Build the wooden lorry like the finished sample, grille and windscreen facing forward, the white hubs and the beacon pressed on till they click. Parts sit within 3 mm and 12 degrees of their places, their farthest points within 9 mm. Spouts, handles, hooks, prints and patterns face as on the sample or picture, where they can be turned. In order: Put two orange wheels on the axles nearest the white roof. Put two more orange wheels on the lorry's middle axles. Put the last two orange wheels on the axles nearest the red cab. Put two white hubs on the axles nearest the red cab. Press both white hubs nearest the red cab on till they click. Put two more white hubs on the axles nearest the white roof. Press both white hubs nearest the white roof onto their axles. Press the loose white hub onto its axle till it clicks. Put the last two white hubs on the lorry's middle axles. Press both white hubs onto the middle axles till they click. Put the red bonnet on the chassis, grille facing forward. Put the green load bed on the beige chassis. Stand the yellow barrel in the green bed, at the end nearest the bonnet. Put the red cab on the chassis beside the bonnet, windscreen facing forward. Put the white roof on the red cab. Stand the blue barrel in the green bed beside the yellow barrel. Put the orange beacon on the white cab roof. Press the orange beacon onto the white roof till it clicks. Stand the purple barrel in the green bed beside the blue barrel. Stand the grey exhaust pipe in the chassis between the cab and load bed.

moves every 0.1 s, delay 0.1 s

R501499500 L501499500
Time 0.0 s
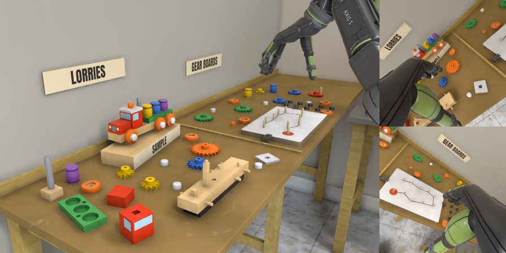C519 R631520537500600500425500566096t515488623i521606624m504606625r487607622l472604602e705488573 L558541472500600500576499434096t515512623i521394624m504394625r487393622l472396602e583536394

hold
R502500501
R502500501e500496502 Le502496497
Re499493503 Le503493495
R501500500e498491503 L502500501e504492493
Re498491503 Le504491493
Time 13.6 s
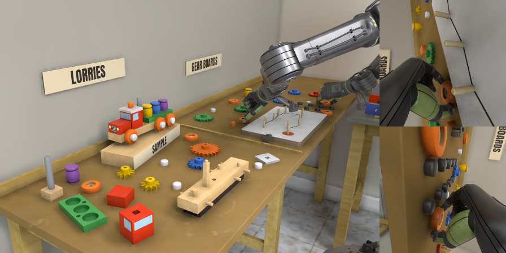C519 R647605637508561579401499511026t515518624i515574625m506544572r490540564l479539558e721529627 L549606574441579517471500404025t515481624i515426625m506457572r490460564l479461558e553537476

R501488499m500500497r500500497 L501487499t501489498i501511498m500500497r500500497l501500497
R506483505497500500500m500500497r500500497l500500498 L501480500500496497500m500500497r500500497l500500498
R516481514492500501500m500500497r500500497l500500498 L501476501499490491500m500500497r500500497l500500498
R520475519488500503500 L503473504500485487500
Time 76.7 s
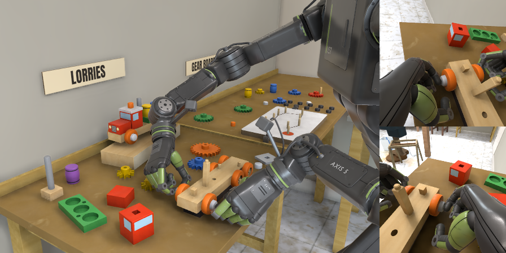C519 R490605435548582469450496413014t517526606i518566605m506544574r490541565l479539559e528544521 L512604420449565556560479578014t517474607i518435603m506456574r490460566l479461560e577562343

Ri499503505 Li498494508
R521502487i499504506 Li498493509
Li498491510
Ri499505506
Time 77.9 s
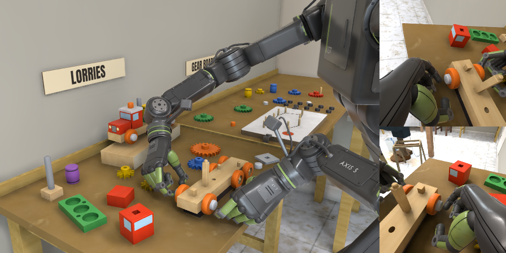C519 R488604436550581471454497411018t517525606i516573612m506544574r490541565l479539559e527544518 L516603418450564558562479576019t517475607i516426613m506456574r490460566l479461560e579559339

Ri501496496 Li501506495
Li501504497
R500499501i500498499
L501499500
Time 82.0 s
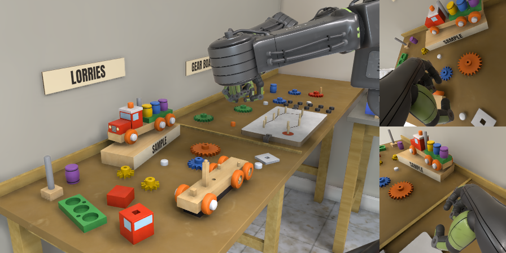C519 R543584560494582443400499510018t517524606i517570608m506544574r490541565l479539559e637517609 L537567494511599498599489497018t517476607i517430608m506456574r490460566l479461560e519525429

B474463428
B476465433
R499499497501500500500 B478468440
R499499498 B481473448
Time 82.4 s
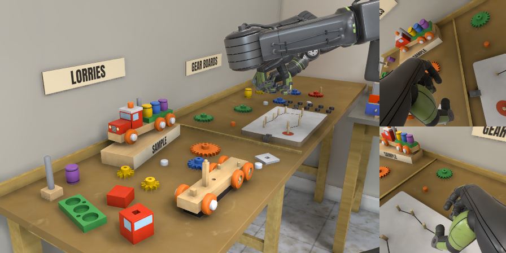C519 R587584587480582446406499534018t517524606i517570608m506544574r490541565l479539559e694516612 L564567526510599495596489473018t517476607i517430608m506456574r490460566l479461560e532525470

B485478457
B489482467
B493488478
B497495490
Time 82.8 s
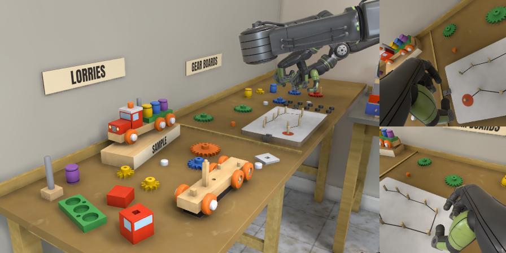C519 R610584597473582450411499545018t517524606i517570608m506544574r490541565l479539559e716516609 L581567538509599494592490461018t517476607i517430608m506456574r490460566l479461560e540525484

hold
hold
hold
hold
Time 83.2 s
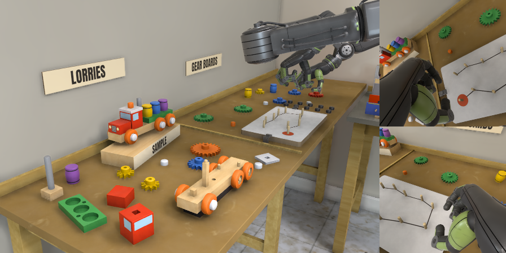C519 R611584597473582450411499546018t517524606i517570608m506544574r490541565l479539559e716516609 L581567539509599494591489461018t517476607i517430608m506456574r490460566l479461560e541525485

hold
hold
hold
hold
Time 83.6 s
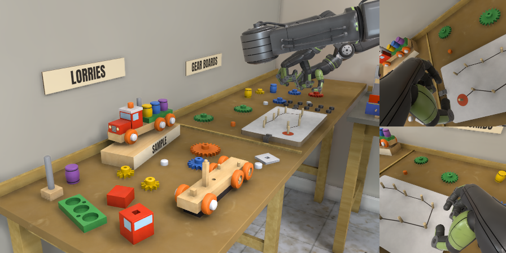C519 R612584597473582450411499546018t517524606i517570608m506544574r490541565l479539559e717516608 L582567539509599494591489461018t517476607i517430608m506456574r490460566l479461560e541525485

R505500510500502500500 L481502506495503503500e495480498
R511501522500505500500 L463506510491507506500e491464493
R514502530500507500500 L455509498489508508500e489461483
R514503532500507500500 L455513480488508508500e492477475
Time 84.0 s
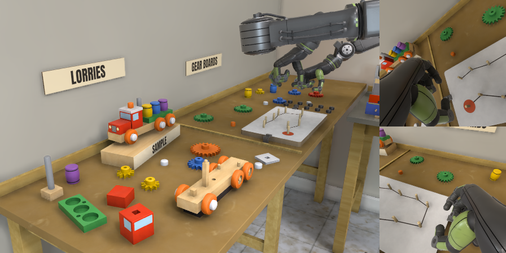C519 R615584604471582451413499550018t517524606i517570608m506544574r490541565l479539559e721517607 L571569541503599485589491455018t517476607i517430608m506456574r490460566l479461560e538514482

R515503532500507500500 L459515468488508509500e491492466
R515504531500507499500 L464517461489508509500e494499465
R514504532501507499500 L468517457489508510500e496501465
R514505532501507500500 L471518455489507510500e498503465
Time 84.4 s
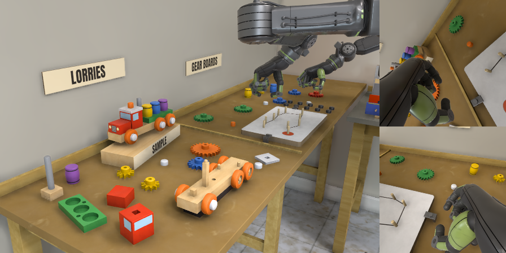C519 R621587619466582454419500559018t517524606i517570608m506544574r490541565l479539559e724519606 L553576526487594468584493446018t517476607i517430608m506456574r490460566l479461560e535512466

R515507532500507500500 L476519453489507510500e500503467
R515509532500507500500 L480519451489508511500
R514512531500507500500 L483519450489508511500
R513515527500506500500 L487520448490507511500
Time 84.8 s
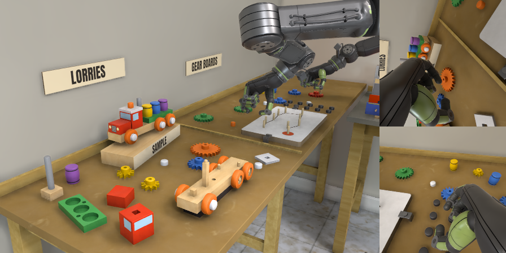C519 R627590633462582458426500567018t517524606i517570608m506544574r490541565l479539559e725523605 L542584505468584455578496438018t517476607i517430608m506456574r490460566l479461560e536514451

R509518518501505500500 L494522447490507511500
R505519509501504500500 L501522449490507511500e510520472
R502512503 L508523457492506510500e510525479
L512521467494505508500e509525489
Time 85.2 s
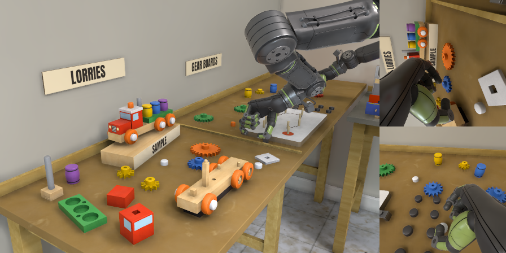C519 R630598641459582461430500572018t517524606i517570608m506544574r490541565l479539559e724528604 L540593482451570448572498430018t517476607i517430608m506456574r490460566l479461560e539521439

R500499500 L509513482497503505500e505516496
hold
hold
hold
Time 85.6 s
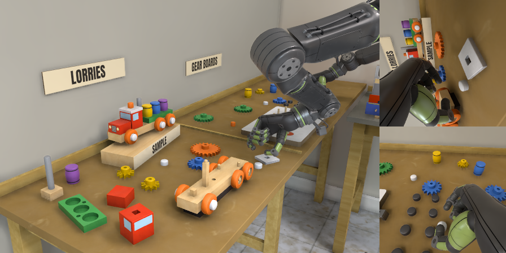C519 R630599641459582461431499572018t517524606i517570608m506544574r490541565l479539559e724528604 L543598476445564447569499427018t517476607i517430608m506456574r490460566l479461560e541525437

hold
hold
L500500499
R500499498
hold
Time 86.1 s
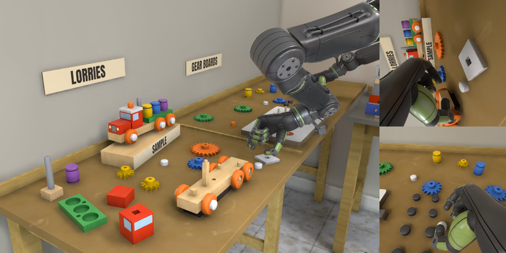C519 R630599641459582461431499572018t517524606i517570608m506544574r490541565l479539559e724528604 L542598476445565447569499427018t517476607i517430608m506456574r490460566l479461560e541525438

R500498499
L500499499
hold
R501506500 L500507499
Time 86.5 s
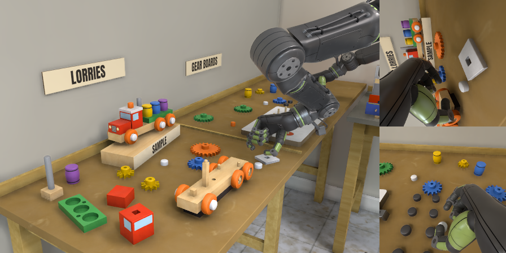C519 R630599641459582461431499572018t517524606i517570608m506544574r490541565l479539559e724528604 L542598476445565447569499427018t517476607i517430608m506456574r490460566l479461560e541525437

R501519500 L501520499e503514504
R500525499 L502525499500499501500e504520506
R500520499 L501520499e502514507
R501511499500501500500 L500511500
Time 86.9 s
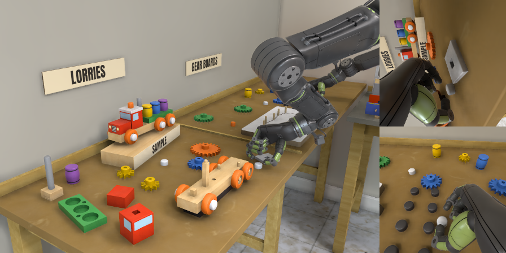C519 R630607641459582461431500572018t517524606i517570608m506544574r490541565l479539559e721534603 L543607476445564446570499428018t517476607i517430608m506456574r490460566l479461560e542531440

R501504499 L501504499
R500500499500500500500
hold
hold
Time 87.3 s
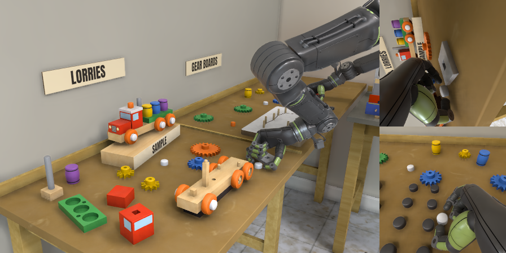C519 R630609641459582461431500572018t517524606i517570608m506544574r490541565l479539559e720535603 L543608476445564446570500428018t517476607i517430608m506456574r490460566l479461560e542532441

Rt500505500i500495500 Lt500495499i500505500
R501498499
Ri501495500 Li501505500
Ri501495500 Li501505500
R500499499i501495500 Li501505500
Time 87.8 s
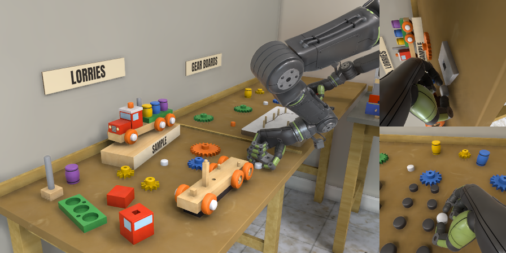C519 R630609641459582461431500572010t517529606i518564608m506544574r490541565l479539559e721535603 L543608476445564447570500428010t517471606i518436608m506456574r490460566l479461560e542532441

Rt500502500i500495500 Lt500498500i500505500
Rt501501500i500499500 Lt501501500i500501499
Rt500501499i500498498 Lt501499499i500502498m500500499r500500499l500500499
Rt500504498i501496497m500500497r500500497l500500497 Lt501496498i501504497m500500497r500500497l501500497
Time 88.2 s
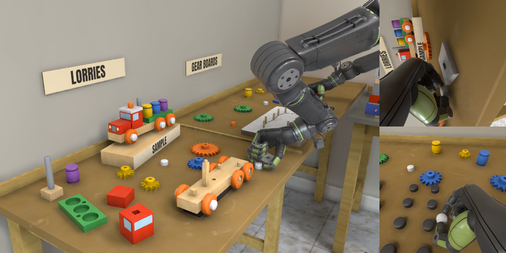C519 R630609641459582461431500572009t518529607i518562609m506544574r490541565l479539559e721535603 L543608476445564447570500428009t517472606i518438608m506456574r490460566l479461560e542532441

Rt500502498 Li500503499
R500496499t500504498i501495498m500500497r500500497 L500495499t500496499i501504499m500500497r500500497l501499497
R500491499m500500497r500500497l501501498 L500488499m500500497r500500497l501500497
R500484500500501499500t500502499i501496499m500500497l501501498 L502479503501499497500i501505498m500500497r500500497l500500498
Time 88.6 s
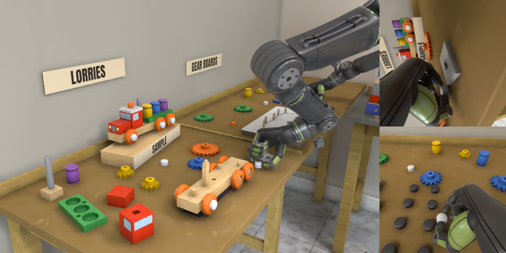C519 R630607641459582461431500572008t518530607i518562608m506544570r490541562l479540556e721534603 L543606476445564447569500428007t518469606i518438608m506456570r490460562l479461556e542531439

R500479499501503497500t500501499m500500497r500501498l500501498 L506470510503495491500m500500497r500500497l500500498
R499477497502505497500e504469508 L509470514504492488500
R498480494502505496500i500496498 L509477514503493489500m500500497r500499497l500499498
R497482493501505496500 L509483514503494491500
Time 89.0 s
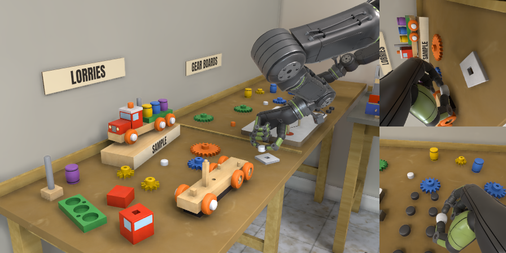C519 R629599640461585465435501576008t518530607i518562608m507544567r490541560l478541554e722522606 L546595481460574446575492434007t518469606i518438608m506456567r490460559l479460553e541525437

R496483493501506496500 L509484514504494491500m500500497l500499498
R497484492501506496500e492468506 L509484514504494491500
R496485489501505496500e495479503 L509485514503494492500m500499498r499499499l500499499
R494487486500505495500e498490501 L510485515504494492500
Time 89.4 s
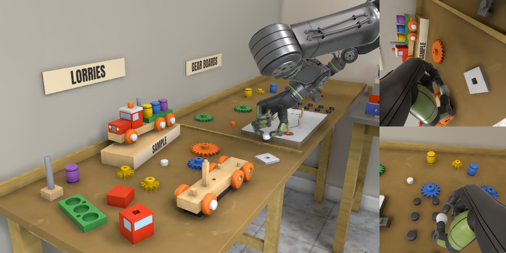C519 R628592637463588470442503581008t518530607i518562608m507544567r490541560l478541554e720509608 L551589488475581447579485441007t518469606i518438608m506456564r490459557l478459551e539522440

R492487487501506496500e500497500 L510485515504493492500
R492488487502506496500 L510486514504493492500r500498499
R490488483501507495500 L511484517505492491500
R485487475501509492500 L516479525508489487500
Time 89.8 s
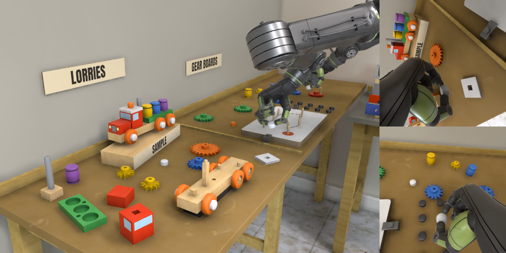C519 R624587631466591475450506587008t518530607i518562608m507544567r490541560l478541554e720509608 L556583495492587451583479449008t518469606i518438608m506455563r490457556l478459551e538521444

R479487468502512490500 L520474532510485484500e495492521
R477490464502513490500t499502498i501496498 L521473533510484484500e495492522
R477494464501512490500t499503498i501495498 L522474532511483484500e497495519
R479497465500512490500m500500499r500501499l501500499 L522476531511483485500e497496516
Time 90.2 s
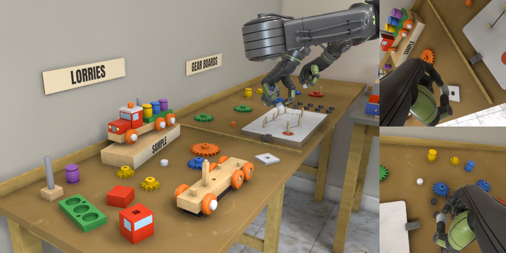C519 R614583616476595482468509594008t517530607i518562608m507544567r490541560l478541554e706509611 L566572511523592467587466465008t518469606i518438608m506455563r490457556l478459551e536518453

R483499471500510492500i501494497m500501498r500501498 L518481525510486488500
R492500485500505495500t500504498m500501498r500501498l500501498 L510490513
R499499496t500503498m500501498r500501498 L504496503501498498500
R502499500500500500500t500502498i501495498
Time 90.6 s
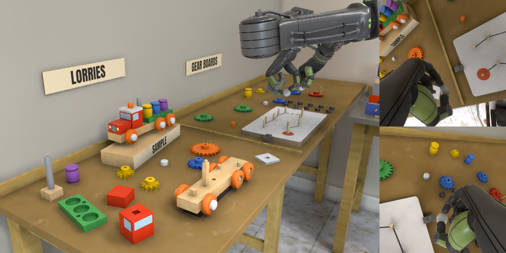C519 R610584609482597484478512597008t517530607i518562608m507545565r490542558l478541552e695509611 L571567518536591479587459472008t518469606i518438608m506455563r490457556l478459551e536517456

Rt500501498i501496498 L501499499
Rm500499502r500499502l501499501
Rm500499503l501499502
Rr500499502
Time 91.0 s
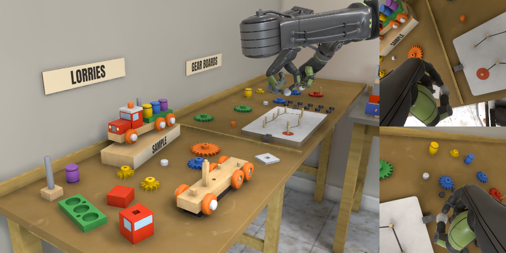C519 R610583609482597484478511597008t517530606i518562608m507544566r490542559l479541553e695509611 L571567518536591479587459473008t518469606i518438608m506455563r490457556l478459551e536517456

R500500500
hold
hold
Lt499497498
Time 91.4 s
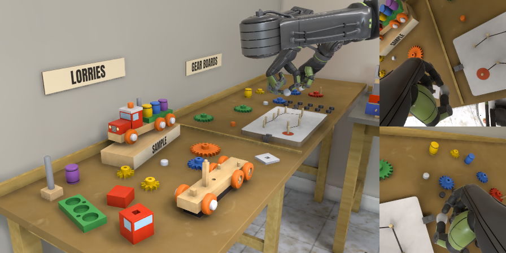C519 R610584609482597484478511597008t517530606i518562608m507544567r490542559l479541554e694509611 L571567518536591479587459473008t518469606i518438608m506455563r490457556l478459551e536517456

B501502504
B504507513
B508513525
R498499499 B511519536
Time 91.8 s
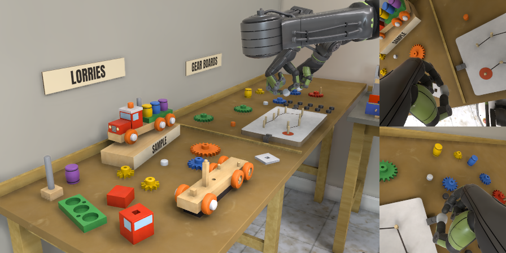C519 R603584607482597483474511596008t517530606i518562608m507544567r490542559l479541554e686509612 L567567514537591480588459476008t517469606i518438608m506455563r490457556l478459551e534517451

B514525546
B516530554
B518534562
B520537568
